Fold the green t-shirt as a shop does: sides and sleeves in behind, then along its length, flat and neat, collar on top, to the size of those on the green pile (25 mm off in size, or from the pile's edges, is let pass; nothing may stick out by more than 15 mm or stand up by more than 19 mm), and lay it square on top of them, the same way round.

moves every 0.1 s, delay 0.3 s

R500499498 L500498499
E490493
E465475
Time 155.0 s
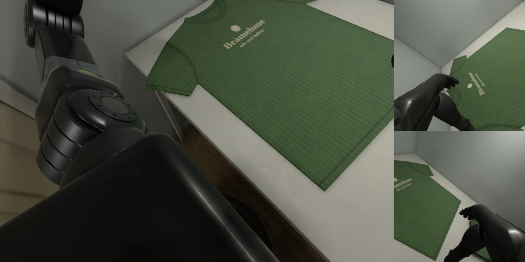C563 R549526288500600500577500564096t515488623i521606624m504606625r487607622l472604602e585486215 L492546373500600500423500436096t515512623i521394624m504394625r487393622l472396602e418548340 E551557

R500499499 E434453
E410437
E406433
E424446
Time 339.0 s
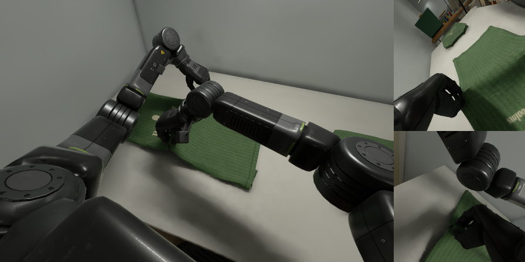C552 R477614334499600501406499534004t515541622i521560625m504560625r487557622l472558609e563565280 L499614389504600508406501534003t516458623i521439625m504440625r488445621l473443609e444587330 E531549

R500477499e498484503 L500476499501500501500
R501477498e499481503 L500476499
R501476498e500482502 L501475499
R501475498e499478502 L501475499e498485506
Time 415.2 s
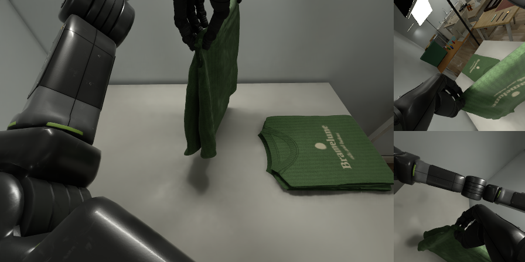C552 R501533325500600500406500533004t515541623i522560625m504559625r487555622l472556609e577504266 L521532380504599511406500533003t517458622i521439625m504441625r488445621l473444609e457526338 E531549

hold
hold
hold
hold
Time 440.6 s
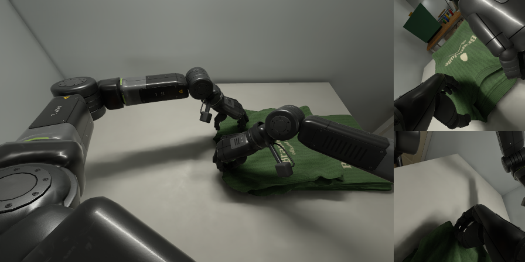C552 R520622313500600503400500502000t515544622i521557625m504556624r488553622l473555610e601561264 L526625354501600508400501502063t515492624i521414625m504414625r488414622l472412609e427571333 E531549

L501503499
L500504499500500499500
L500503499
L500503499
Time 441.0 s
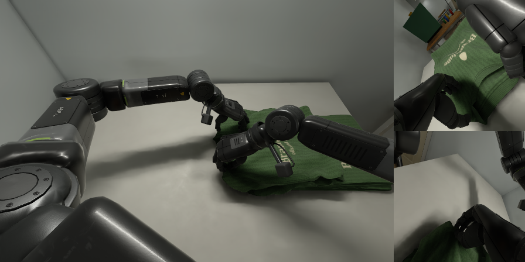C552 R520622313500600503400500502000t515544622i521557625m504556624r488553622l473555610e601561264 L527627355501600508400501502063t515492624i521414625m504414625r488414622l472412609e428572333 E531549

hold
L500501499
hold
hold
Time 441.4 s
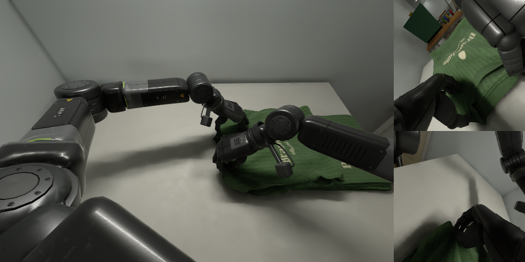C552 R520622313500600503400500502000t515544622i521557625m504556624r488553622l473555610e601561264 L527629355502600508400502502063t515492624i521414625m504414625r488414622l472412609e428572333 E531549

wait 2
L500500499
L500501499
L501503499
L501503499
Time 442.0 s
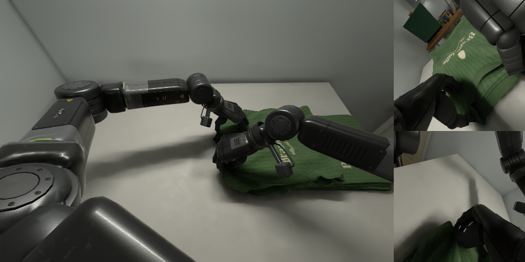C552 R520622313500600503400500502000t515544622i521557625m504556624r488553622l473555610e601561264 L527629355502600508400502502063t515492624i521414625m504414625r488414622l472412609e427573333 E531549

L500503499
L500503499
L500504499
L500504499
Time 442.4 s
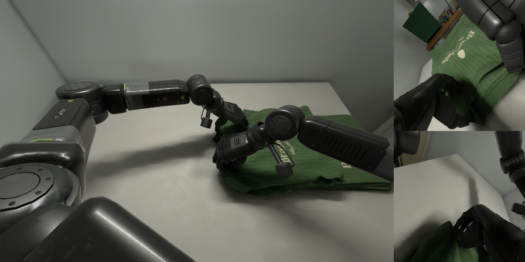C552 R520622313500600503400500502000t515544622i521557625m504556624r488553622l473555610e601561264 L527631355502600508400502501063t515492624i521414625m504414625r488414622l472412609e428573333 E531549

L500504499i500501500
hold
hold
hold
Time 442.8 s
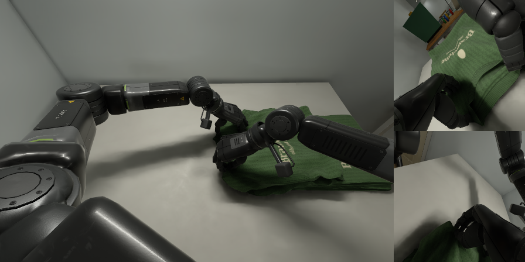C552 R520622313500600503400500502000t515544622i521557625m504556624r488553622l473555610e601561264 L527632355503600508400503502063t515492624i521414625m504414625r488414622l472412609e428574333 E531549

Lt500499501
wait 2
Lt500498500
hold
Lt500497500i500503500m500501500r500505500l500505500
Lt500492500i500506500m500503500r500507500l500507500
Lt500490500
Lt500492500m500503500r500504500l500503500
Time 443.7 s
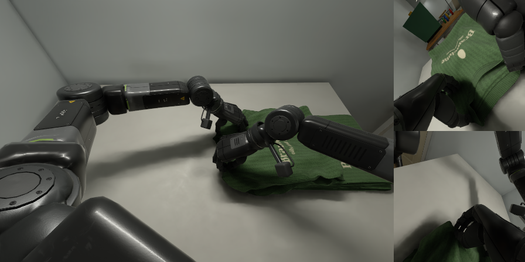C552 R520622314500600503400500502000t515544622i521557625m504556624r488553622l473555610e601561264 L527632355502600508400502501063t515492625i521414625m504414625r488414622l472412609e428574333 E531549

Lt501496500i500504500m500503500r500504500l500503500
L499504498i500504500m500503500r500504500l500504500
Lt501499500m500503500r500504500
Lr500503500l500503500
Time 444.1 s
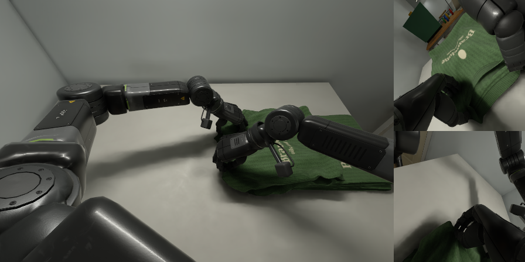C552 R520622314500600503400500502000t515544622i521557625m504556624r488553622l473555610e601561264 L527632356502600508400502501053t514486625i521418625m504417625r488421622l472419609e428574333 E531549

Lt501500500i500503500m500502500r500503500
Ll500502500
hold
hold
L499504498
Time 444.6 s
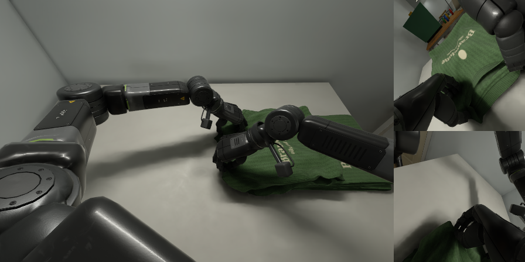C552 R520622314500600503400500502000t515544622i521557625m504556624r488553622l473555610e601561264 L527632356503600508400502502051t514486624i521420625m504421625r488426622l472425609e428574333 E531549

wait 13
Lt501500500i500501500r500498500l500498500
Lt501497500i500503500m500502500r500496500l500496500
Lt501489499i500505500r500499500l500499500
Lt502479497i500510499m500505499r500501500l500501500
Lt502473494i500514498m500507499r500503500l500503500
Lt501484496m500507499r500505500l500504500
Lt500496499i500508499m500505500r500506500l500506500
Lt500504502i500504500r500506500l500506500
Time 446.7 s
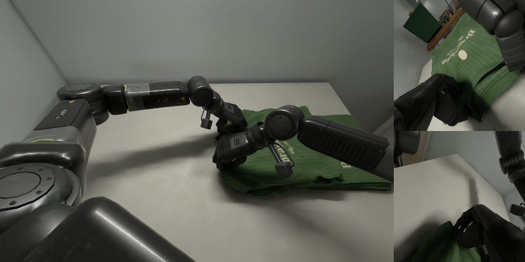C552 R520622314500600503400500502000t515544622i521557625m504556624r488553622l473555610e601561264 L527632355503600508400503502034t516473623i521424625m504424625r488425622l472423609e428574333 E531549

L499504498t499507503i500501501m500500501r500502500l500502500
Lt499510503i500496501m500501501
Lt500502501i500500501m500500501r500502500l500502500
Lt501490498i500504500m500502500
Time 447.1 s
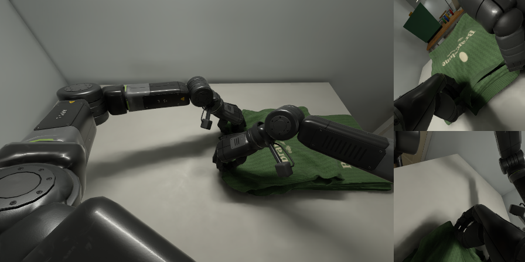C552 R520622313500600503400500502000t515544622i521557625m504556624r488553622l473555610e601561264 L527632355503600508400503502020t516466622i521431624m504430624r488432622l472430609e428574333 E531549

Lt502484496i500507499m500504499
Lt501488497i500506499r500502500l500502500
L498504499t500497500i500504500m500502500r500502500l500502500
Lt500499500i500504500m500502500r500503500l500503500
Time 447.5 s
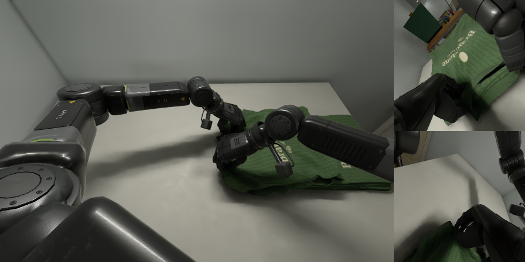C552 R520622314500600503400500502000t515544622i521557625m504556624r488553622l473555610e601561264 L527632355503600508400503502020t516466623i521432625m504431625r488433622l472431609e428574333 E531549

Lt501491496i500509498m500504499
Lt501487495i500510497m500505499r500502500l501503500
Lt500491497i500508498r500502500
L498504498t500493498i500507499
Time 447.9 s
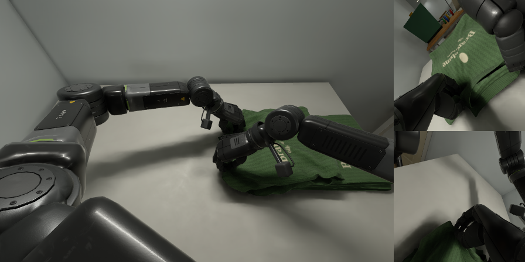C552 R520622314500600503400500502000t515544622i521557625m504556624r488553622l473555610e601561264 L527632355503600508400503502012t516461622i521434625m504434624r488436622l472434609e428574333 E531549

Lt501491496i500509498m500503499r500502500l500501500
Lt501489495m500504499l500501500
Li500510497r500502500l500502500
hold
Li500510497m500503499
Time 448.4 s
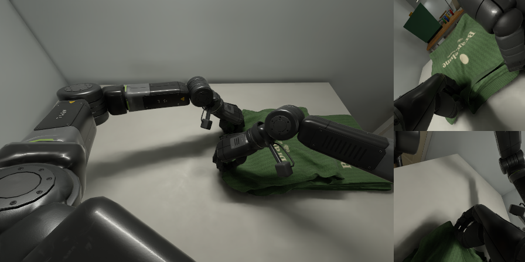C552 R520622314500600503400500502000t515544622i521557625m504556624r488553622l473555610e601561264 L527632355503600508400503501001t517454620i521438624m504439623r488439622l473437609e428574333 E531549

Ll500501500
Lt501489495
Li499511497r500501500
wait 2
Lt501488495i500511497m501503499
Ll500501500
Lm500504499
Lr499501500
Li500512496
Lt501487494r500502500l500501500
hold
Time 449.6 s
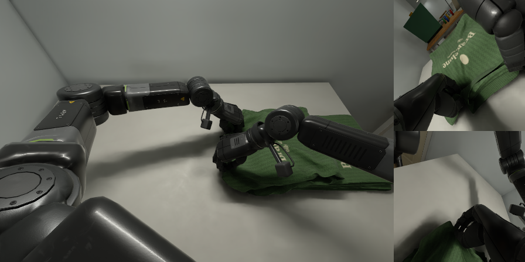C552 R520622314500600503400500502000t515544622i521557625m504556624r488553622l473555610e601561264 L527632355503600508400503501000t517454620i521438625m504440624r488441622l473440609e428574333 E531549

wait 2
Lm501504499
hold
L498504499
L498502499
L498498498
L497495498500500502500
R499498498 L496490498
R497498498501500501500 L495486499500501502500
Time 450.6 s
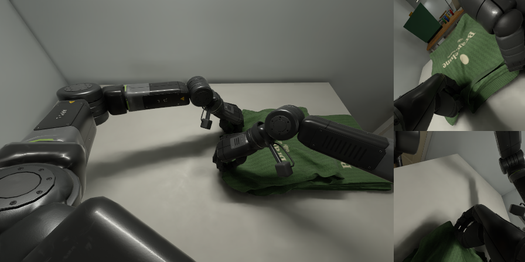C552 R520622313500600503400500502000t515544622i521557625m504556624r488553622l473555610e601561264 L527632355503600508400503502000t517454620i521438624m505441624r488443622l473441609e428574333 E531549

R494497498 L494484499
R490497499 L491484499500500502500
R487497499500500501500 L489486498
R486497499 L487488498
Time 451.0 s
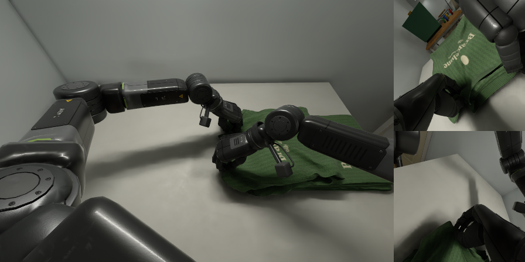C552 R519622313499600503400499502000t515544622i521557625m504556624r488553622l473555610e601561264 L525628355500600508400500502000t517454620i521438624m505441624r488443622l473441609e426572333 E531549

R485497499500500501500 L486491499500500501500
R484496500 L485492499
R482496499500500501500 L484493499500500502500
R482495499 L483494499
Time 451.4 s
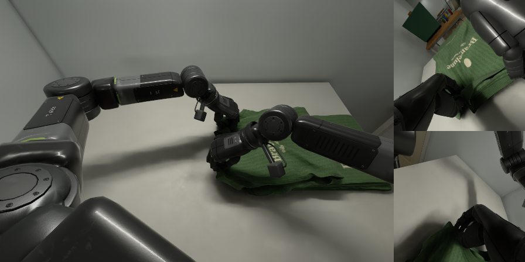C552 R514621313498600503400498502000t515544622i521557625m504556624r488553622l473555610e598561266 L520623355499600508400499502000t517454620i521438624m505441624r488443622l473441609e422569332 E531549

R481496499 L483495499
R481496499501500501500e488496509 L482496499500500501500
R481497499 L482497498
R482497499500500501500 L482497499500500501500
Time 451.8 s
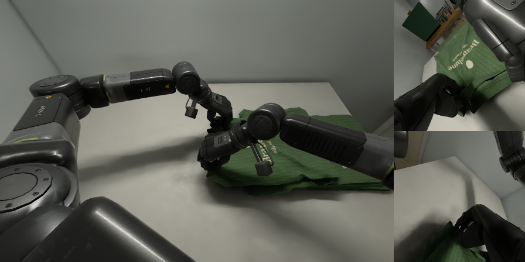C552 R507620313497600503400497502000t515544622i521557625m504556624r488553622l473555610e594561270 L513621355497600508400497502000t517454620i521438624m505441624r488443622l473441609e417567330 E531549

R482498499 L483497499500500501500
R482498499 L483498499
R482498499 L483498499500500501500
R482499499e486509505 L483498499
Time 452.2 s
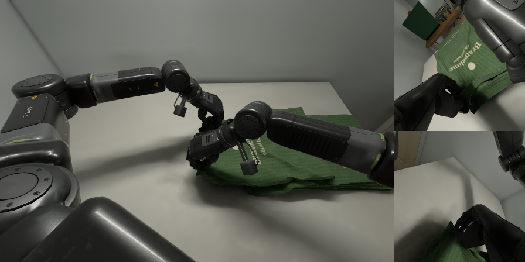C552 R499619313496600503400496501000t515544622i521557625m504556624r488553622l473555610e589560273 L506620355496600508400496502000t517454620i521438624m505441624r488443622l473441609e411564327 E531549

R482499499e486516503 L483498499500500501500
R482498499500500501500e485519502 L482498499
R483498499e485513503 L483498499
R482498499 L483498499500500501500
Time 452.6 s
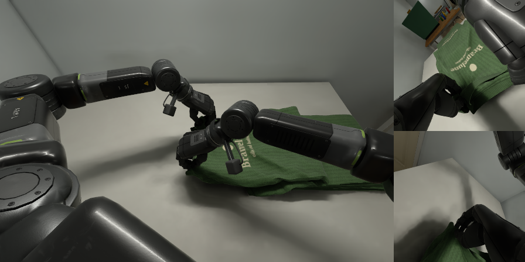C552 R493618314496600503400496501000t515544622i521557625m504556624r488553622l473555610e585561275 L500619355495600508400495502000t517454620i521438624m505441624r488443622l473441609e407563325 E531549

R482498499 L482498499
R482498499501500501500 L482498499
R483499499 L482498499
R483499499 L483498499
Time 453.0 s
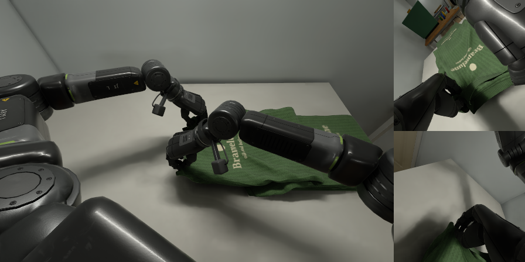C552 R484618314495600503400495501000t515544622i521557625m504556624r488553622l473555610e577567277 L492619355494600508400494502000t517454620i521438624m505441624r488443622l473441609e401560320 E531549

R482499499 L483498499500500501500
R482499499 L482499499
R484499499 L484499499
R486498499 L486498499
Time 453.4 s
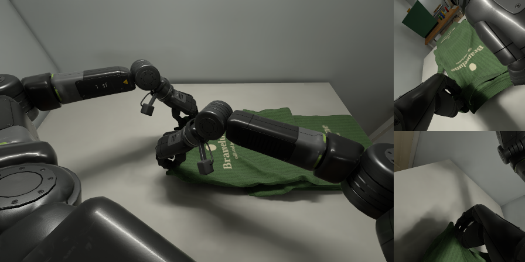C552 R477618314495600503400495501000t515544622i521557625m504556624r488553622l473555610e572567278 L485619355494600508400494502000t517454620i521438624m505441624r488443622l473441609e397557317 E531549

R490498499 L490498499
R492499499500500501500 L492498499
R496499499e494505500 L495499500500500501500
hold
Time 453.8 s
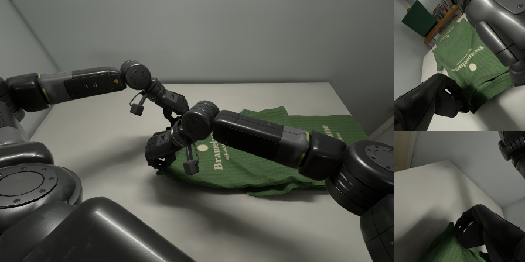C552 R472618314495600503400495501000t515544622i521557625m504556624r488553622l473555610e568567279 L479619355493599508400493502000t517454620i521438624m505441624r488443622l473441609e394555314 E531549

L501499499
hold
hold
hold
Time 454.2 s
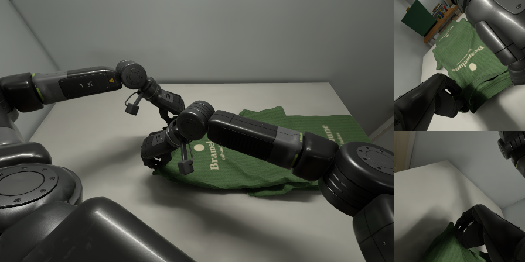C552 R469618314494600503400494501000t515544622i521557625m504556624r488553622l473555610e566568279 L476619355493599508400492502000t517454620i521438624m505441624r488443622l473441609e393554313 E531549

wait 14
R501499499
R502499499 L502499499 B500500501
R503499500500501500500 L504499500500501500500 B500501502
R505499500 L506498500 B499501504
R506499500500501500500 L508498500500501500500 B499502506
R507499500500501500500 L510499499500501500500 B499502507
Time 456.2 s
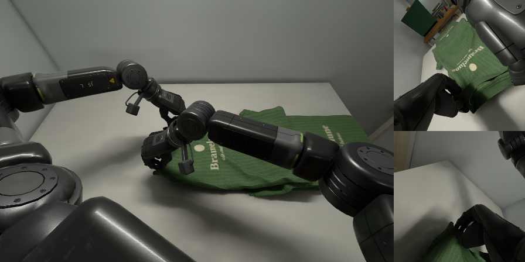C552 R470618314494600503400494502000t515544622i521557625m504556624r488553622l473555610e566568279 L477619355493599508400492502000t517454620i521438624m505441624r488443622l473441609e394555313 E531549

R508499500500502500500 L511499500500502500500 B499503508
R510499501500502500500 L513499501501502500500 B498503509
R512499501500502500500 L515498500501502500500 B498503510
R514499501500503500500 L516499499500503500500 B498504512
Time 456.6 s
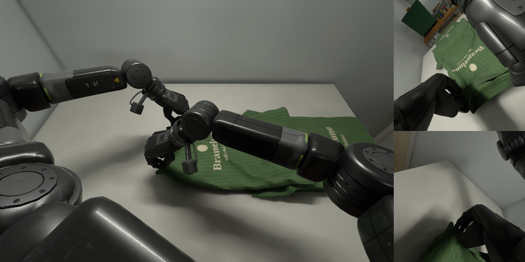C552 R472618315494600503400494504000t515544622i521557625m504556624r488553622l473555610e568568279 L481619356493599507400492504000t517454620i521438624m505441624r488443622l473441609e396557316 E531549

R515499500500503500500 L518499500500503500500 B497504514
R515499501500503500500 L519499500500503500500 B497505514
R516499501500503500500 L522498499500503500500 B497505515
R518499501500504500500 L524498499500504500500e517505513 B497505517
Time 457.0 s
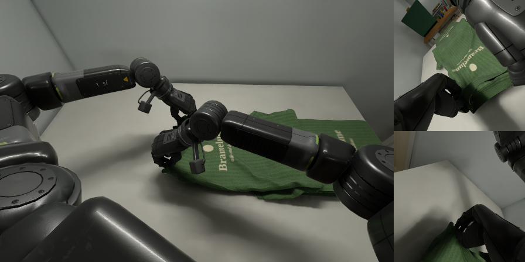C552 R477618315494600503400494507000t515544622i521557625m504556624r488553622l473555610e573568277 L487619356493599508401492508000t517454620i521438624m505441624r488443622l473441609e400559319 E531549

R519499501500504500500 L524499500500504500500 B497505518
R521498500500504500500 L526499499501504500500 B497506518
R521498500500504500500 L527499498501504500500 B497507519
R521499500500504500500 L528499497500504500500 B496507520
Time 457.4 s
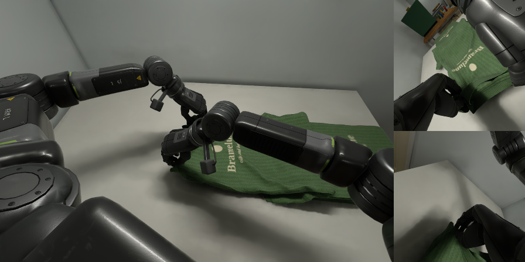C552 R484618316494600504401494512000t515544622i521557625m504556624r488553622l473555610e579568275 L496619356494599508401493513000t517454620i521438624m505441624r488443622l473441609e407562324 E531549

R522499500500504500500 L528498498500504500500 B496507522
R523499499500505500500e518495492 L529498497500505500500 B496506522
R525499498500505500500 L531498496500505500500 B496507523
R526499498500505499500 L533499495500505500500 B496507523
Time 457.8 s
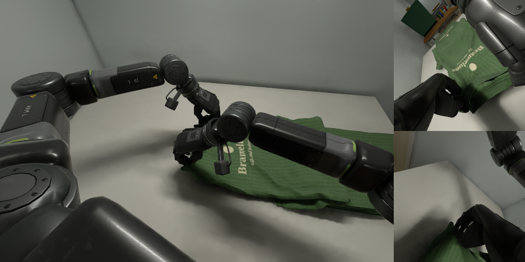C552 R493618317494600504402494518000t515544622i521557625m504556624r488553622l473555610e586568272 L507619356494599509402492519000t517454620i521438624m505441624r488443622l473441609e416565329 E531549

R525499498500505499500 L532499495501505500500 B496507523
R525499498500505500500 L532499495501505500500 B495508524
R526499497500505500500 L533498493500505500500 B495508525
R526499496500505500500 L533498493500505499500 B496508525
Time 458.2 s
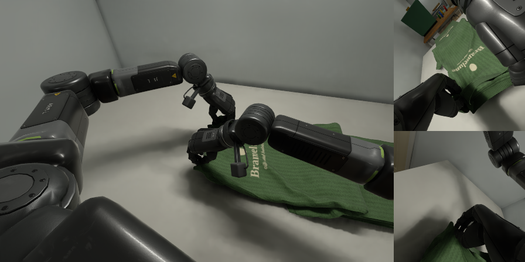C552 R503618317495600504403494525000t515544622i521557625m504556624r488553622l473555610e594567268 L520619355494599509404492525000t517454620i521438624m505441624r488443622l473441609e427567334 E531549

R526499495500505500500 L533499492500505499500 B496508524
R527499496500505500500 L533499492500505500500 B495508524
R526499495500505500500 L533499491500506500500 B495507525
R526498494500505500500e518496483 L532498490501506500500 B496507525
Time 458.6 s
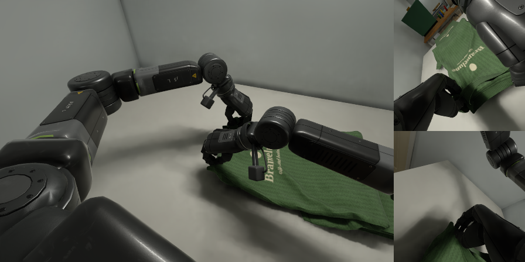C552 R513618316495600505405494532000t515544622i521557625m504556624r488553622l473555610e602567262 L533619353496599509406493532000t517454620i521438624m505441624r488443622l473441609e440569337 E531549

R526499493500505500500e518495483 L532498490501505500500 B496508525
R526499494500506500500 L532499490500505500500 B495508524
R525500494500506500500 L531499490500505500500 B495508524
R524498493500505500500 L531498488500505499500 B496508524
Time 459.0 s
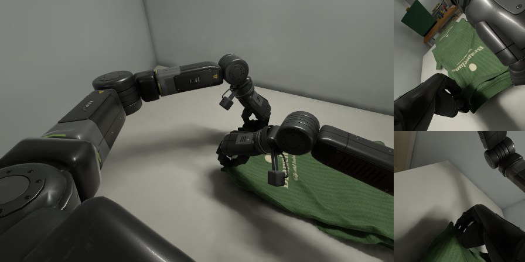C552 R524618314495600505408494539000t515544622i521557625m504556624r488553622l473555610e609565256 L546619350496599510409492540000t517454620i521438624m505441624r488443622l473441609e452570338 E531549

R524499492500504500500 L530498488501505499500 B496507523
R523499493500505500500 L528500488500505500500 B496507522
R522499492500505500500 L527499488500505500500 B496507522
R521499492500505499500 L527498488500504500500 B496507521
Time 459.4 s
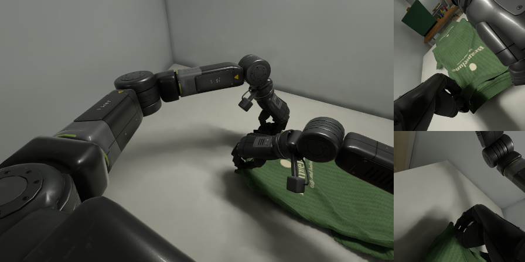C552 R534618312496600505411494545000t515544622i521557625m504556624r488553622l473555610e615565248 L559619345497599510411493546000t517454620i521438624m505441624r488443622l473441609e465571337 E531549

R520499493500504499500 L525498489501504500500 B496506520
R520499493500504500500 L524498488501504500500 B497506520
R518499492500504500500 L522499488500504499500 B497506519
R517500492500504500500e508496484 L521499489500504499500 B497506517
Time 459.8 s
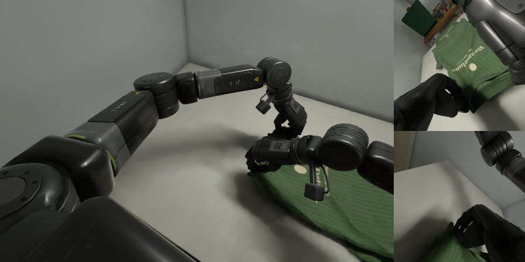C552 R543618309497600506414494551000t515544622i521557625m504556624r488553622l473555610e620564240 L570619341497599510415492552000t517454620i521438624m505441624r488443622l473441609e477570335 E531549

R515499493500503500500 L519499490500503500500 B497505516
R514499493500503500500 L518498490500503500500 B497505516
R513499493500503500500 L517499490500503500500 B497504515
R513499494500503500500 L515498491501503499500 B497504513
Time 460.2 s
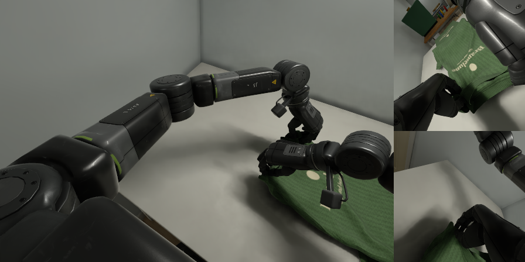C552 R550618306497600506417494556000t515544622i521557625m504556624r488553622l473555610e623563234 L578619337498599510418493556000t517454620i521438624m505441624r488443622l473441609e486569332 E531549

R511499495500503500500 L513499491501503500500 B498504512
R509499495 L512499492500502500500 B498504511
R507499495500502500500 L510499493500502500500 B499503510
R506499496 L508499495500502499500 B499502508
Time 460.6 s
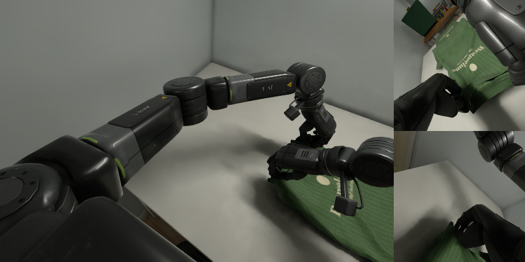C552 R555618304497600506420494559000t515544622i521557625m504556624r488553622l473555610e625563229 L585619334498599511420492559000t517454620i521438624m505441624r488443622l473441609e493569329 E531549

R506499496500502500500 L507499495 B499502506
R505499497 L505499495500501500500 B499502505
R502499498 L503498496 B499501504
R500499499 L501498498 B499501503
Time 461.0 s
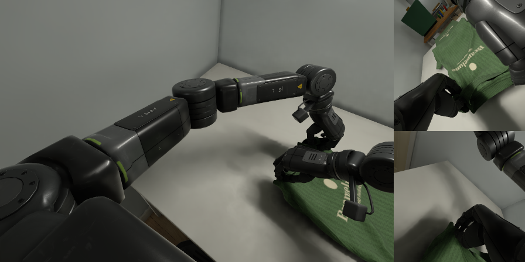C552 R558618303497600506421494561000t515544622i521557625m504556624r488553622l473555610e626563225 L589619331499599510421493561000t517454620i521438624m505441624r488443622l473441609e498568326 E531549

R500499499
hold
L499499500
hold
